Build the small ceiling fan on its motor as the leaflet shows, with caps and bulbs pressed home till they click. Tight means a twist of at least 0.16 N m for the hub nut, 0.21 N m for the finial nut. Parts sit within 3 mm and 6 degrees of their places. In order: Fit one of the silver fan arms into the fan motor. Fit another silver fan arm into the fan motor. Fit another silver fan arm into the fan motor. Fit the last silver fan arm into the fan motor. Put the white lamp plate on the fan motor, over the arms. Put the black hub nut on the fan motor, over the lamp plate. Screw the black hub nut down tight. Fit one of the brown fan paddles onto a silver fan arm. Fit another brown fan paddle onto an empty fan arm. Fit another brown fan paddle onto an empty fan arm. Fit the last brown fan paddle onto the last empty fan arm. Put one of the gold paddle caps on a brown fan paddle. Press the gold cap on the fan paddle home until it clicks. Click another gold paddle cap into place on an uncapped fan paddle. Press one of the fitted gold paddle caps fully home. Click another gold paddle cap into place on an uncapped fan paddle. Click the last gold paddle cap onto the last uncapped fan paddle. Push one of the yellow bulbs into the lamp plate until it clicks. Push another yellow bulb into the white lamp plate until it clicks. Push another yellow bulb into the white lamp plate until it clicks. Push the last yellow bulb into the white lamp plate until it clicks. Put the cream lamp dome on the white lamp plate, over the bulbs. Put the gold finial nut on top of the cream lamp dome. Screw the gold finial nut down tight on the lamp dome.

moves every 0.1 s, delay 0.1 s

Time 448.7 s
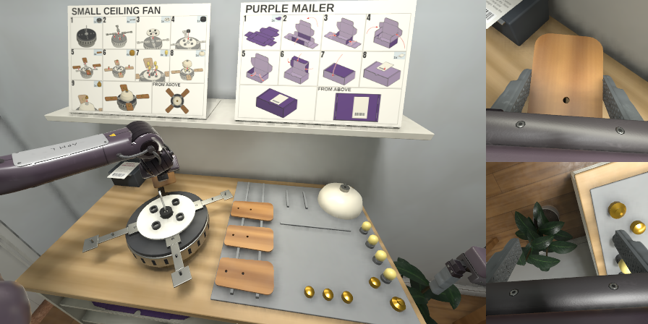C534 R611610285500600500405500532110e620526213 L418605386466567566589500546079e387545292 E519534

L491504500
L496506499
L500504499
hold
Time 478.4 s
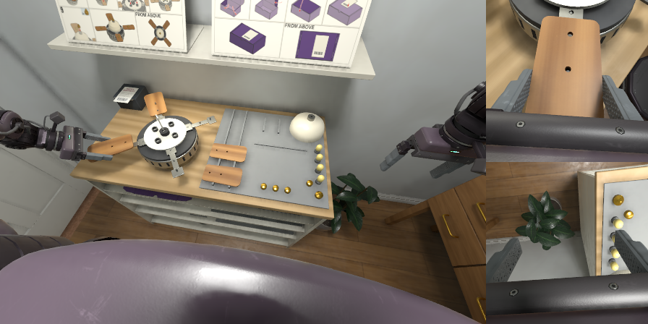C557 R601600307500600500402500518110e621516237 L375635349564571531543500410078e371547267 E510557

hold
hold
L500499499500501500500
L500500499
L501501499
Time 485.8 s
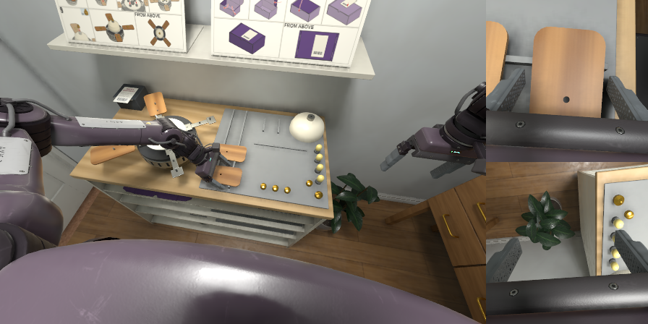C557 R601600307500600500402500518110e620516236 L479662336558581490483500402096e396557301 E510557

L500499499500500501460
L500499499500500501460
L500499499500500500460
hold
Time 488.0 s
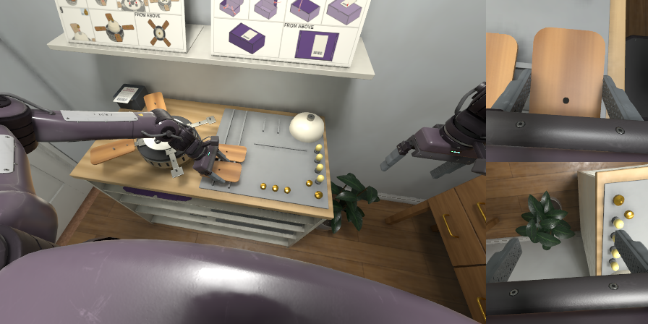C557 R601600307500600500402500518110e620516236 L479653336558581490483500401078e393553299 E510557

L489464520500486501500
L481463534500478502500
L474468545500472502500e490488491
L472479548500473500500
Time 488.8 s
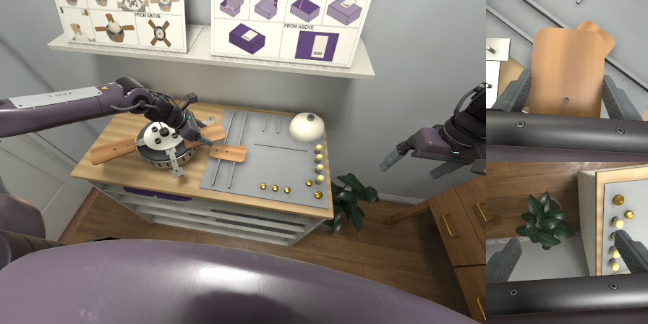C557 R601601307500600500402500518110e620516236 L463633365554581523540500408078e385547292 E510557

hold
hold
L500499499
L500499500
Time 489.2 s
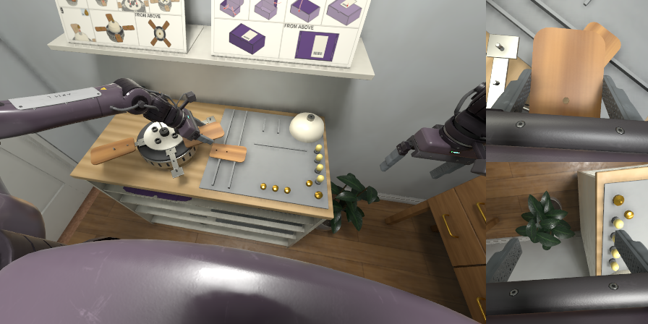C557 R601601307500600500402500518110e620516236 L462634367554581525542500409078e384548291 E510557

L501499505
L502499511
L504499520
L505499528
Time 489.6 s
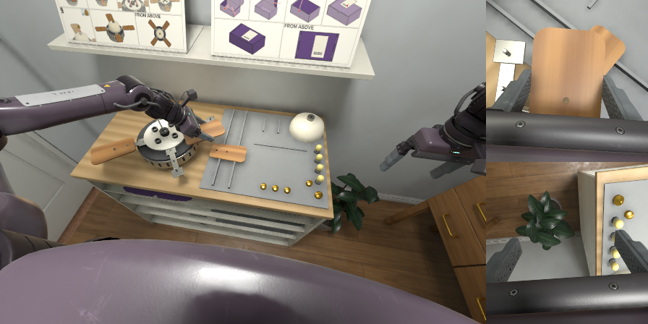C557 R601601307500600500402500518110e620516236 L463634371554581525542500409078e386548293 E510557

L506500531
L506500531
L505499528
L504499523
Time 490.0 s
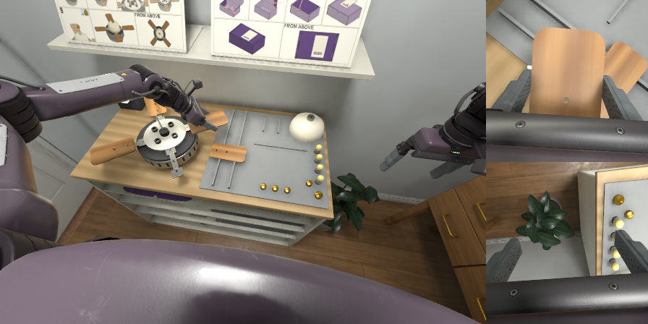C557 R601601306500600500402500518110e620516236 L465634385554581525542500409078e395549302 E510557

L503499517
L502500513500501500500
L501502507
L500504503
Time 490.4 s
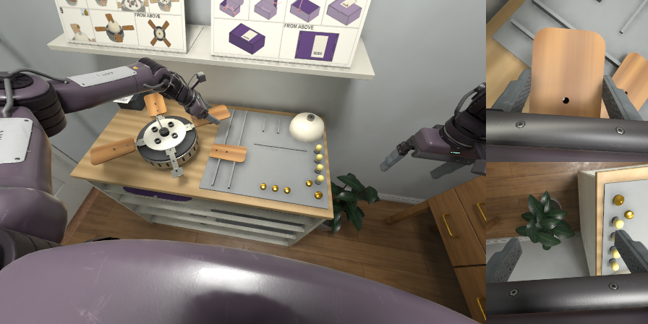C557 R601601306500600500402500518110e620516236 L467634392554581524541500409078e403550307 E510557

L499503500
hold
hold
hold
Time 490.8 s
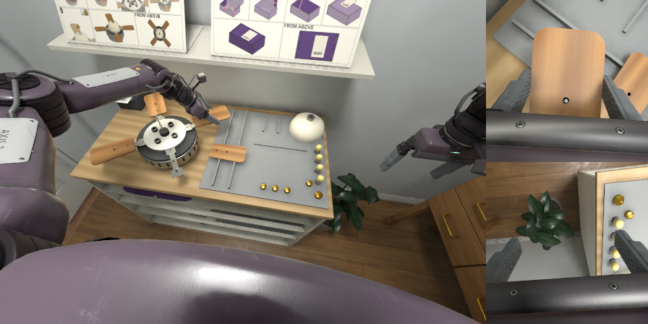C557 R601601306500600500402500518110e620516236 L467635393554581524541500409078e405551308 E510557

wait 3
L500499498
hold
hold
L499500498
L499501498500499500500
L500501499
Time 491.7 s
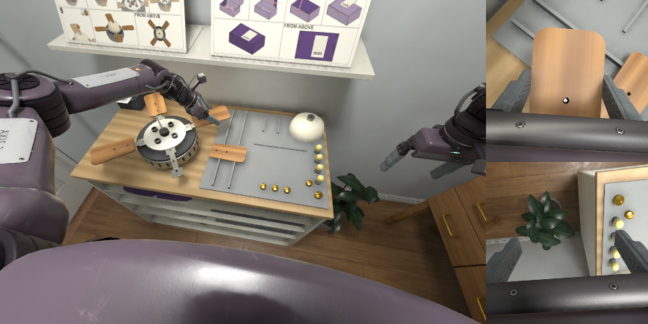C557 R601601306500600500402500518110e620516236 L466636393554581524541500409078e405551308 E510557

L500501499
L500502498
L500503498
L500502499
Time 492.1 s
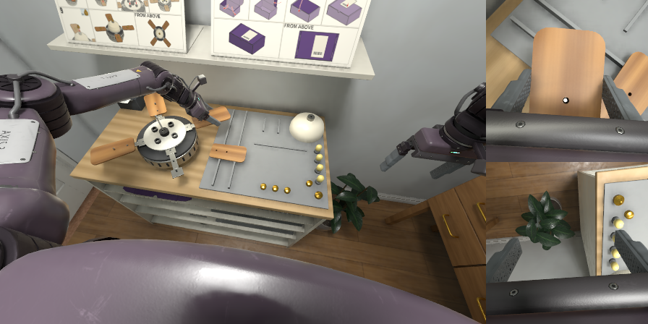C557 R601601306500600500402500518110e620516236 L467637393554581524542500409078e405551308 E510557

L499502499
L499502499
L499502499
hold
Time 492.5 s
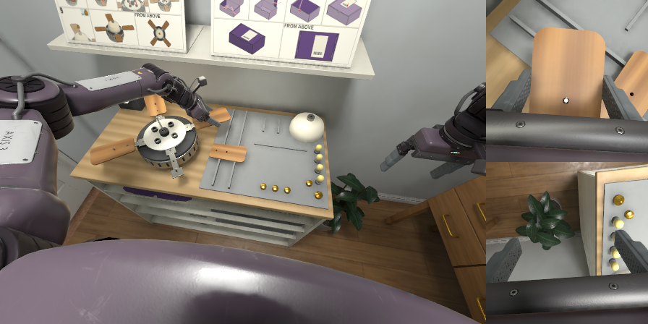C557 R601601306500600500402500518110e620516236 L467638393554581524542500409078e405552308 E510557

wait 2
L500500498
L500502498
L499502499
L499502499
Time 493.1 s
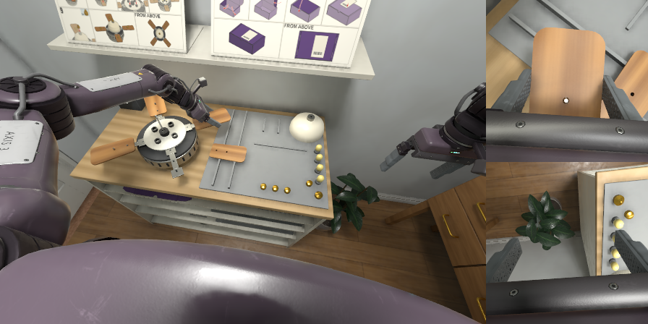C557 R601601306500600500402500518110e620516236 L467639393554581524542500409078e405553308 E510557

hold
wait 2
L500499499500500500518
hold
hold
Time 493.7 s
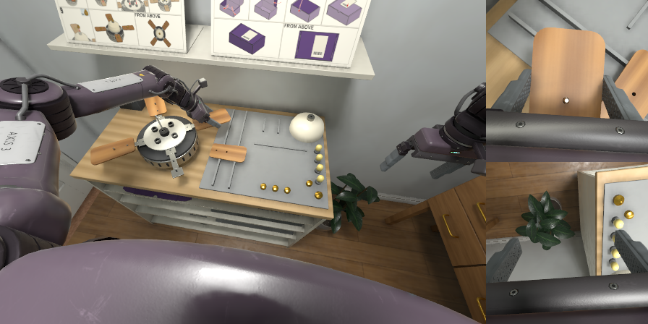C557 R601601306500600500402500518110e620516236 L467640393554581524542500409078e406553308 E510557

hold
hold
hold
L499496498
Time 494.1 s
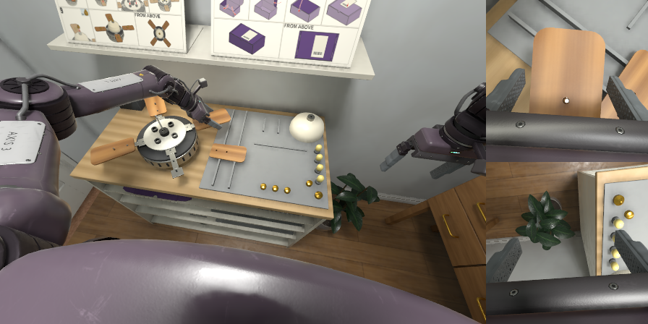C557 R601601306500600500402500518110e620516236 L467640393554581524542500409096e406553308 E510557

L499490498
L499487497500499500500
L499486495500497501500
L499488493500495501500
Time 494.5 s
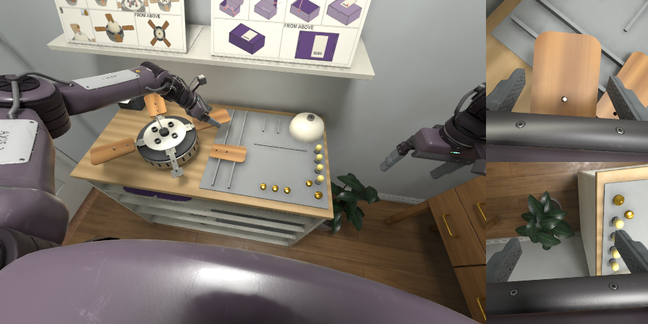C557 R601601306500600500402500518110e620516236 L466636392553581525543500410096e404551307 E510557

L498492490500492501500
L497494487500490501500
L496493486499489501500
L496492483499487501500
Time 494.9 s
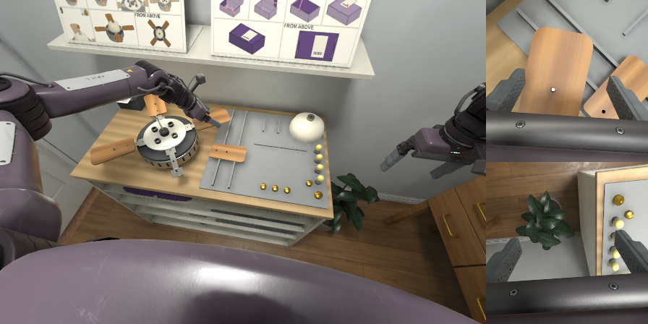C557 R601601306500600500402500518110e620516236 L466633388549582530552500415096e398549304 E510557

L495490478499482502500e484495488
L494489472497476503500e486493489
L494488466496470503500e489494491
L496490466494467503500e499494500
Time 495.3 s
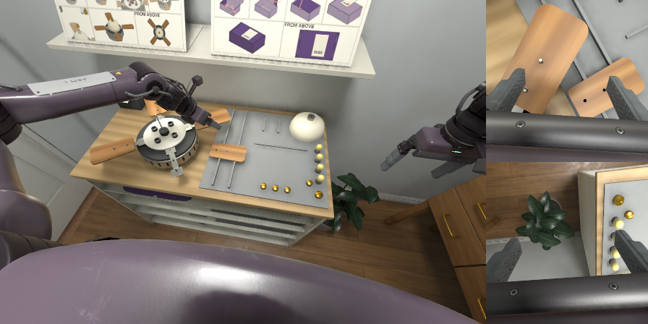C557 R601600306500600500402500518110e620516236 L464628377533585542578500437096e391547298 E510557

L498495471493466503500
L503501476491465503500
L507506480489465503500
L509509485488465501500
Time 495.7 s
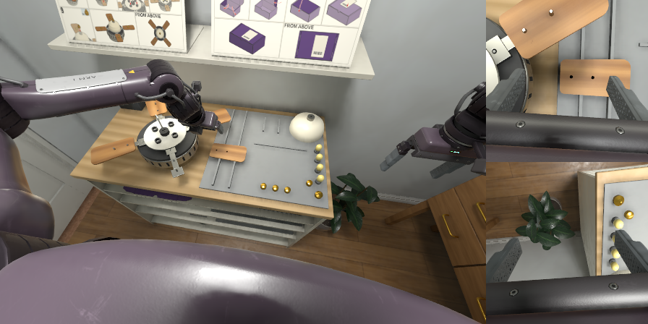C557 R601601307500600500402500518110e620516237 L464627366507590542599499485096e394545301 E510557

L511513488488465499500e543499526
L512515491488466498500e545492523
Re499499503 L512516494489465497500e544489519
L512517496491465496500e539495514
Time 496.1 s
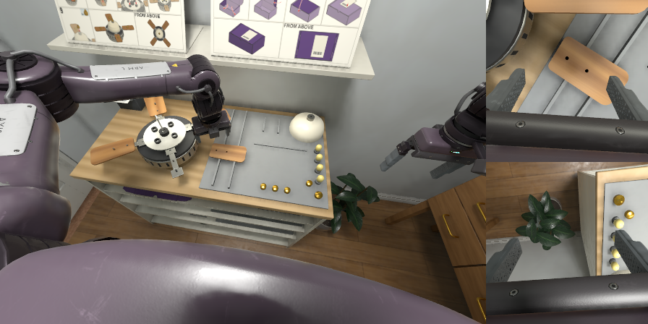C557 R601601306500600500402500518110e620516236 L469633361491597524593500537096e411544311 E510557

L512518499492465495500e533500510
L511519501493465493500e527506507
L511519503494465493500e523510506
L511519503496467493500e518517505
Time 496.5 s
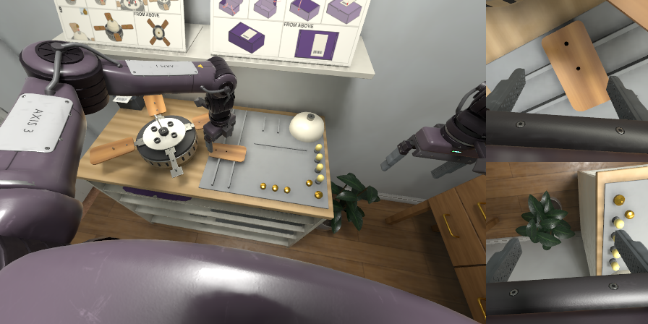C557 R601600306500600500402500518110e620516236 L474641361491599507560500580096e424543316 E510557

L511518504497470493500e513519502
L508515503498476494500
L505509502499484496500
L502504501500491497500
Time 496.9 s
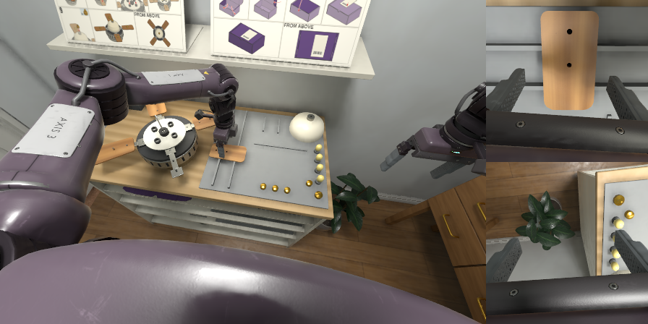C557 R601601306500600500402500518110e620516236 L479649363498600500523501597096e430550316 E510557

L500501500
hold
hold
hold
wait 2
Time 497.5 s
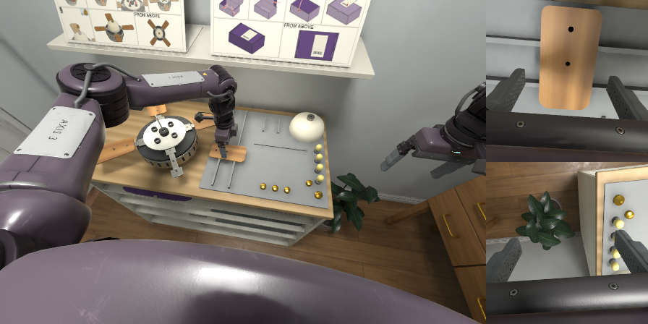C557 R601601306500600500402500518110e620516236 L479650364500600500518500598096e429552316 E510557

hold
L498499499
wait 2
L499500499
L499503499
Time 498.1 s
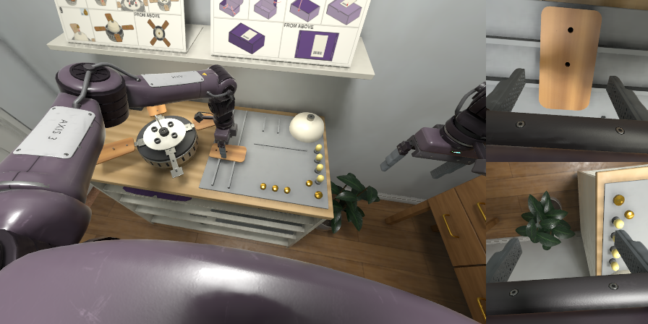C557 R601601306500600500402500518110e620516236 L479649364500600500518500598096e429552316 E510557

L499509499
L499515499
L499521499500499500500
L499522498
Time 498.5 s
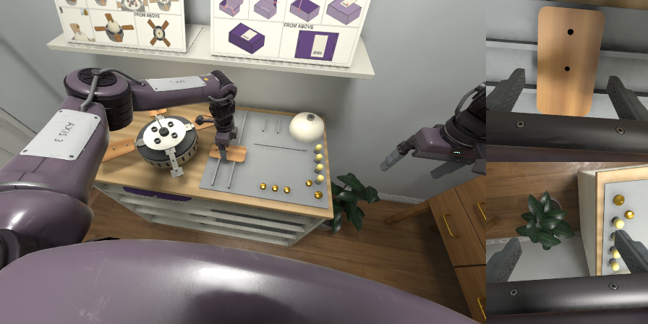C557 R601600306500600500402500518110e620516236 L479655364500600500517500598096e430554316 E510557

L499517499
L498511499
hold
hold
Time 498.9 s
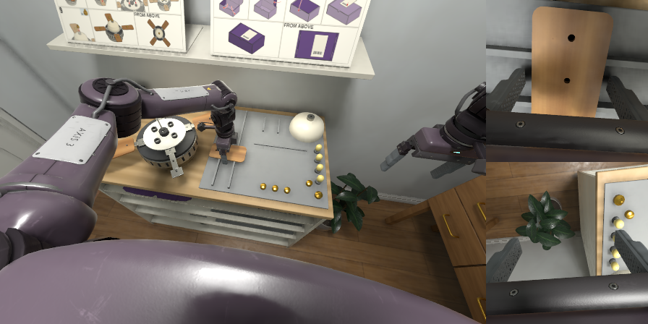C557 R601601306500600500402500518110e620516236 L479662364500600500517500599096e433558316 E510557

hold
L499499499500500500460
L499499499500500500460
L499499499500500500460
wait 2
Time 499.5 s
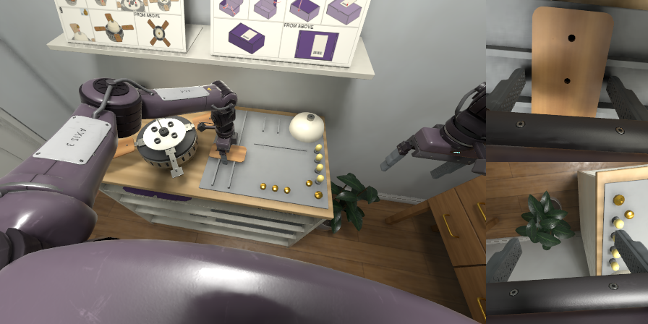C557 R601601306500600500402500518110e620516236 L479662364500600500517500599096e433558316 E510557

L499500498500500500460
L499500498500500500460
L499500498500500500490
L499500499500500500490
L499500499500500500490
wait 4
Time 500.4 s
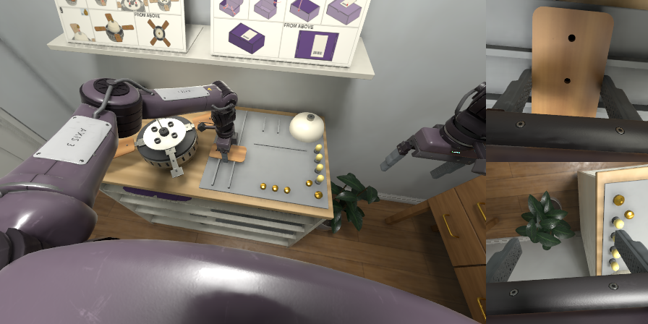C557 R601601306500600500402500518110e620516236 L479662364500600500517500599077e433558316 E510557

hold
L498495499
L498489498
L499485498500501500500
L498483497500503500500
L497484494500505499500
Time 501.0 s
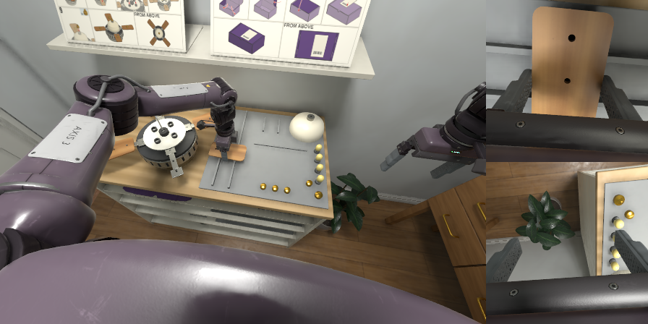C557 R601601306500600500402500518110e620516236 L479658364500600500517500598077e432556316 E510557

L496485490500508499500
L495484486500512499500
L493481482499516498500e483483497
L487475477499522499500e478479496
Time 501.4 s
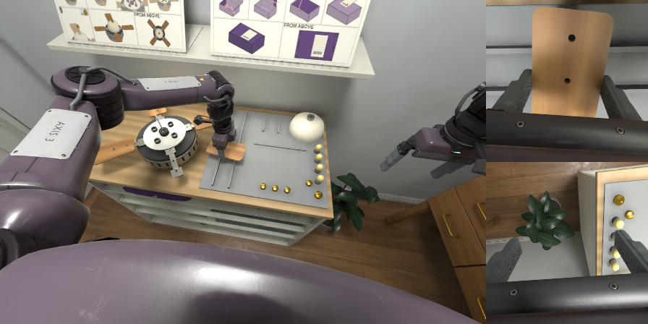C557 R601600306500600500402500518110e620516236 L478651360501600500530500595077e426552316 E510557

L481469473500528500500
L473467471501531501500
L468467472501532501500
L467470476500529501500e471477483
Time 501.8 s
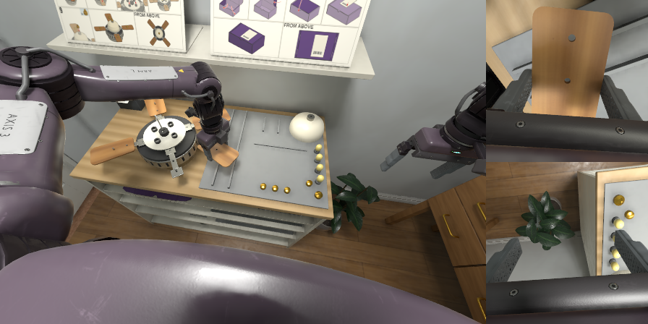C557 R601601306500600500402500518110e620516236 L472640351501600500560500580077e412542311 E510557

L471475481500525501500e476475483
L479483487500518501500e486482488
L488490491499510500500
L494496496499505500500
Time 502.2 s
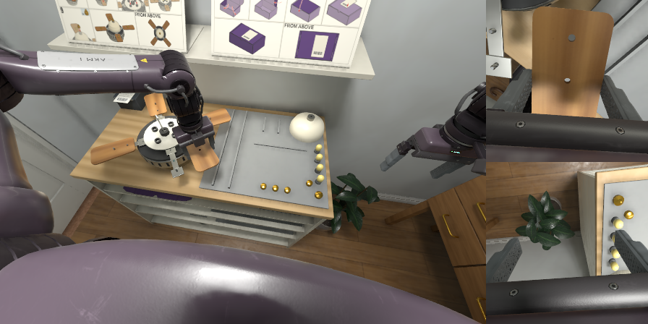C557 R601600307500600500402500518110e620516237 L459628341500600501588500547077e400532304 E510557

L498498499
hold
hold
L493500495
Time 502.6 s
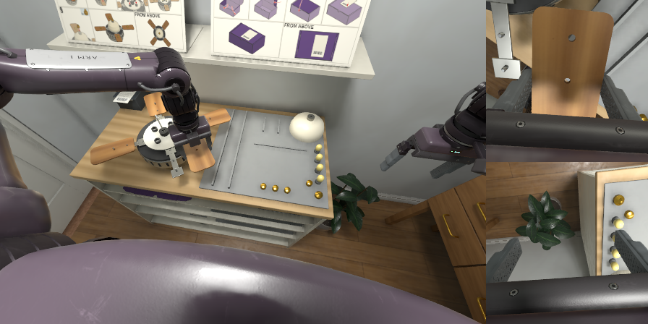C557 R601601307500600500402500518110e620516236 L457627340500600500591500542077e399532303 E510557

L486500490
L478501484501500500500
L471503480
L470506479
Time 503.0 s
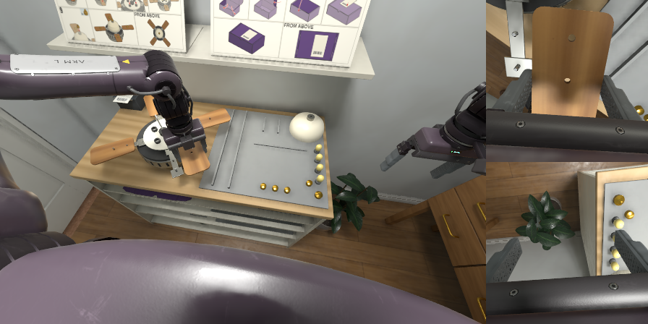C557 R601601306500600500402500518110e620516236 L452627336500600500590500543077e393533298 E510557

L473508481
L479510486
L486512490
L493512495
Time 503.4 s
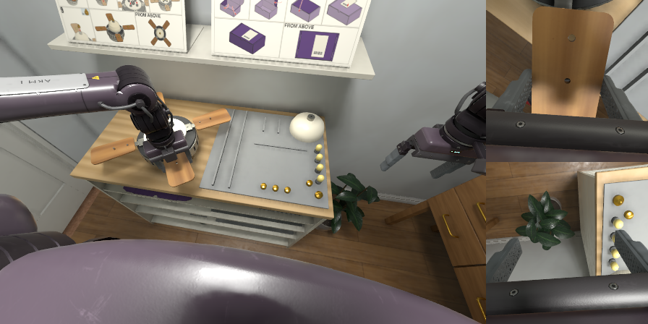C557 R601600307500600500402500518110e620516237 L440631329500600501590500543077e384536289 E510557

L498510497
hold
L500501499
hold
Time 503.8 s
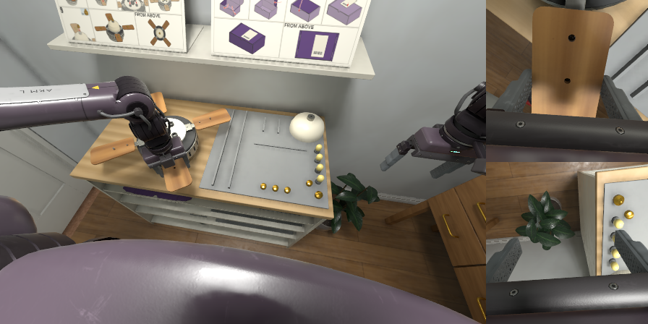C557 R601600307500600500402500518110e620516236 L438635327500600500590500543077e382538288 E510557

hold
hold
L500499499
L501499499
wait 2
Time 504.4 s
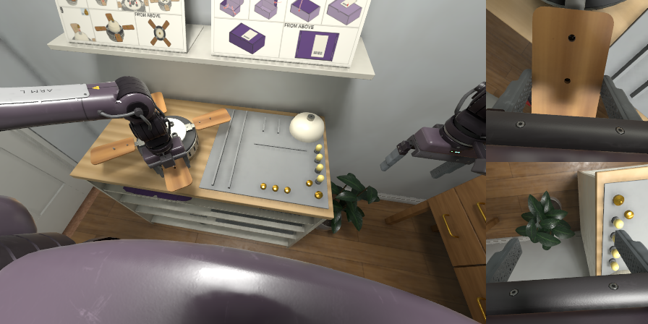C557 R601600307500600500402500518110e620516236 L439635327500600500590500543077e383538288 E510557

L500499499
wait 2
L499500499
L499501499
L499505499
L500508499
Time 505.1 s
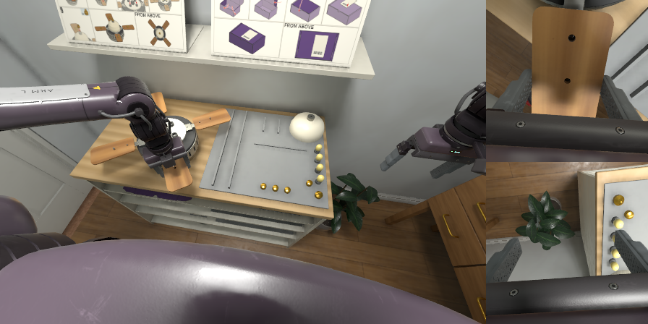C557 R601600307500600500402500518110e620516236 L439635327500600500590500543077e383538289 E510557

L500509499
L500508499501500500500
hold
hold
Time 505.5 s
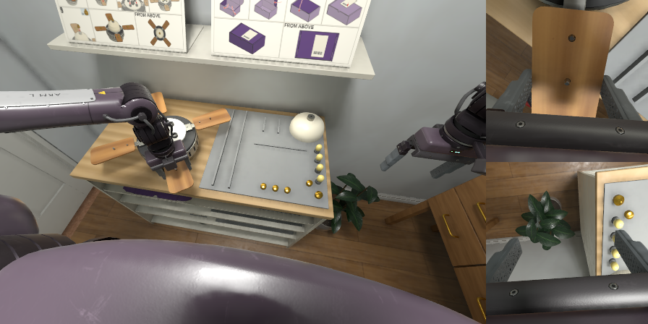C557 R601600307500600500402500518110e620516236 L439639327500600501590500543077e383540289 E510557

L500500499
hold
hold
hold
L499500499500500500520
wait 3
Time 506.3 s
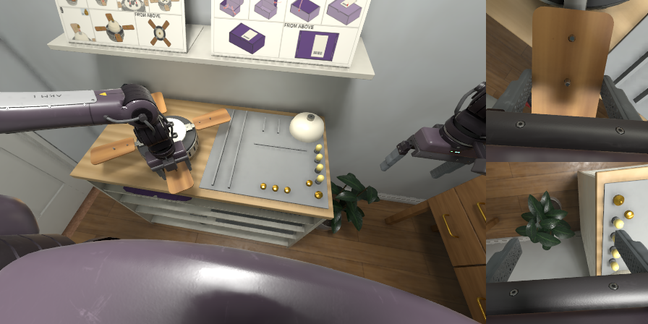C557 R601600307500600500402500518110e620516237 L439640327499600501591500543077e383540290 E510557

hold
L500499499
hold
hold
L500496499
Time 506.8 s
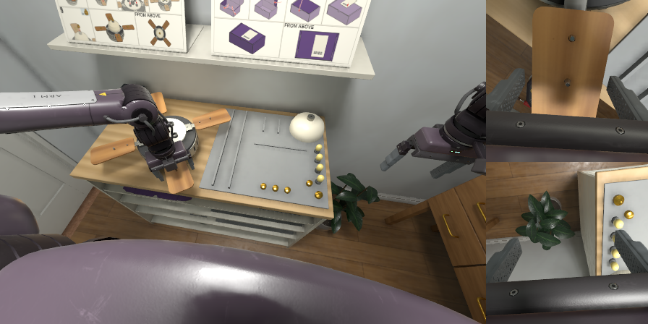C557 R601600307500600500402500518110e620516236 L439640327499600501590500543097e383540290 E510557

L500491499
L500486499e501493500
L500484499
L501482499501502500500
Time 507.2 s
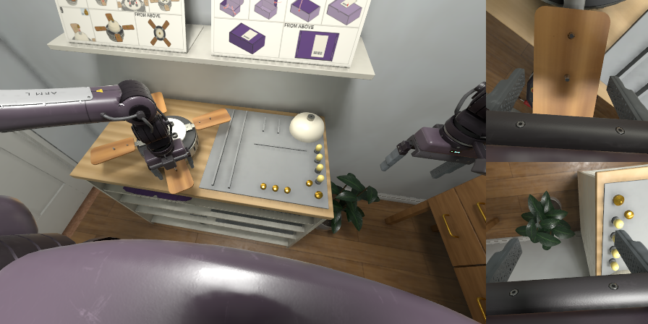C557 R601600307500600500402500518110e620516236 L439636327500600501590500543097e383538289 E510557

L504482499502503501500
L513482498504507502500
L525482497508512503500
L539486496512519504500
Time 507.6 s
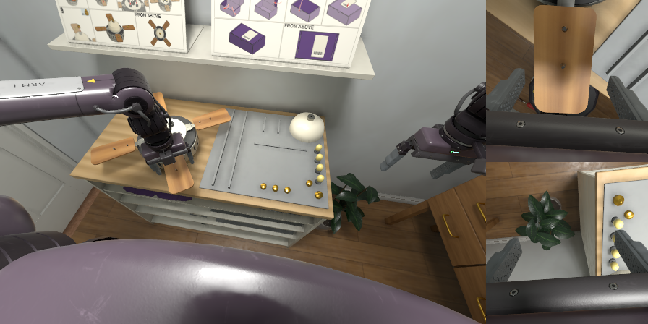C557 R601601307500600500402500518110e620516237 L442629327498600504593500537097e383536289 E510557

L552495495516526503500e533488530
L560504494517529501500e539491533
L563511494516530500500e544499534
L564516493514530498500e546507531
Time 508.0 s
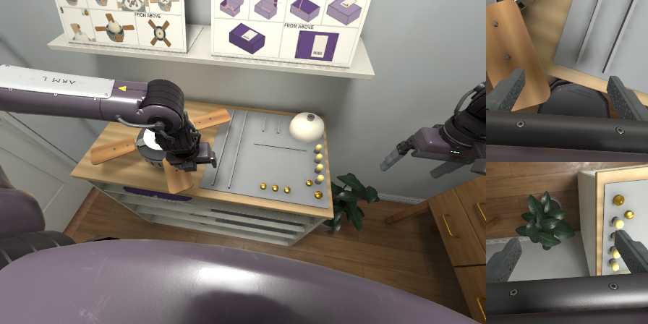C557 R601601307500600500402500518110e620516237 L463626326500596527600500501097e396531301 E510557

L563520493512530496500e539514524
L562522493512530495500e533519518
L562523493511529493500e527523514
L562524494511529492500e522525510
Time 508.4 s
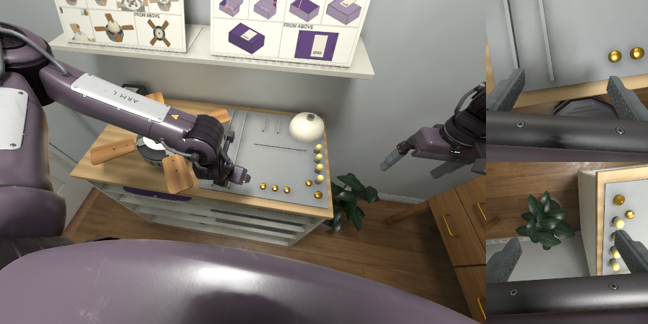C557 R601601307500600500402500518110e620516236 L492635323520589541590500456097e414536312 E510557

L561525494511530490500e519524507
L559525494510529489500e512533504
L554522495508526489500e505542500
L542517496506521490500e502541496
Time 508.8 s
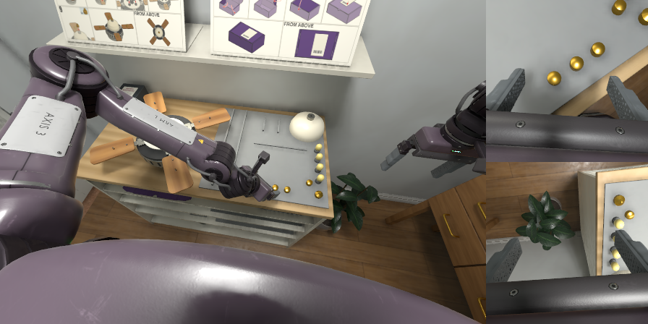C557 R601600307500600500402500518110e620516236 L519646320549578539562500422097e424548316 E510557

L526512498505514492500e501529496
L513506500503508495500
L504502500
hold
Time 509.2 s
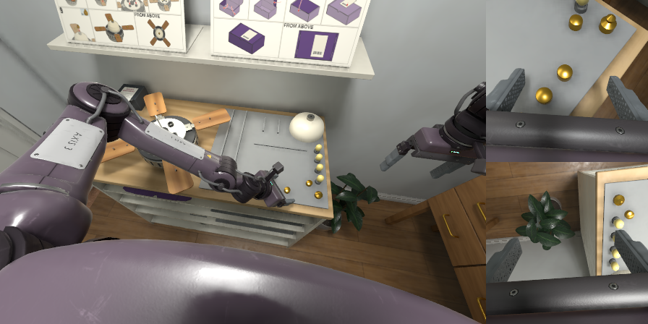C557 R601601307500600500402500518110e620516236 L533652318565570531543500410097e426560315 E510557

hold
hold
hold
L498500500
L497500500
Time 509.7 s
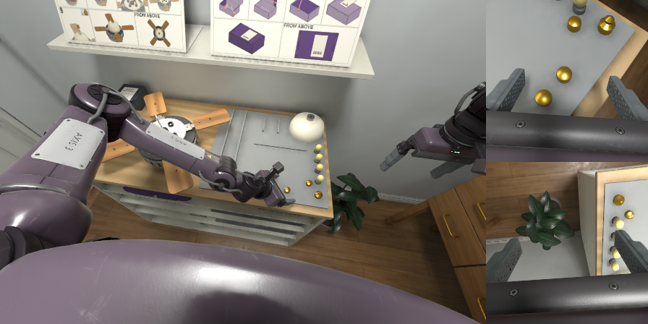C557 R601601307500600500402500518110e620516236 L533652319565569531542500409097e426560315 E510557

L497500500
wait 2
L499499499500500500460
L499499499500500500460
L499499499500500500460
hold
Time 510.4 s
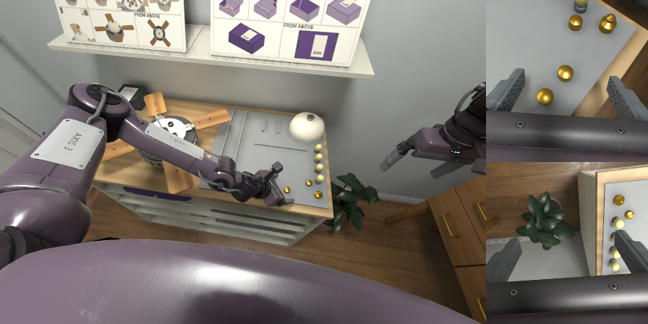C557 R601601307500600500402500518110e620516236 L533652319565569530543500409097e425560315 E510557

hold
L499499499500500500460
L499500499500500500470
hold
